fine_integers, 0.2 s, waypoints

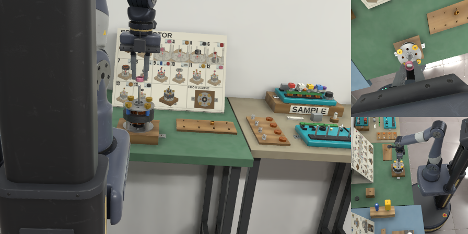R 332 -122 195, 0 0 -100, -4 -100 0, 23. Base. Camera -681 -148 491, 92 -8 -38, -6 -100 7
33170,-12183,19470,31362,-683,18,2281,0,0,0

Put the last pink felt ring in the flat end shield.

33175,-12162,18854,31379,-682,14,0,-4,2,1
